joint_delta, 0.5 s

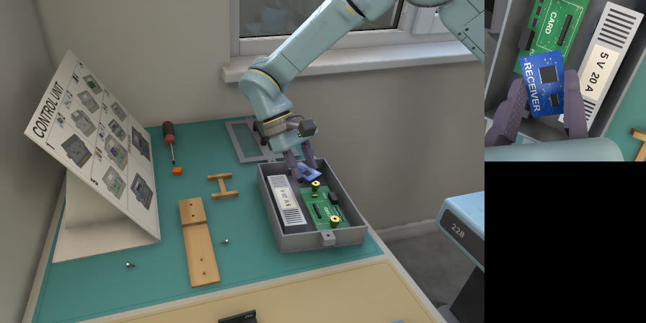R joints 27 46 -9 93 -3 90 -10, 483 -201 88, -26 52 -82, 90 44 0, 38. Torso joints 515. Base. Camera 739 308 495, -21 -80 -57, -97 25 1

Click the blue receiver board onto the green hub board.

R473441461674762329648462 B500500500
